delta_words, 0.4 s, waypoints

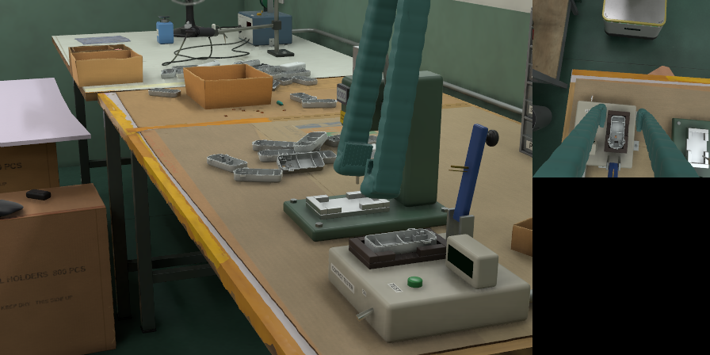R 123 299 998, -16 99 -3, -27 -2 96, 70. Camera 1220, 0 30 96, 100 1 0

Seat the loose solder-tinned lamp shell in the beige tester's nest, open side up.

R left 29 up 33 near 8 tipaway 2 tipright 7
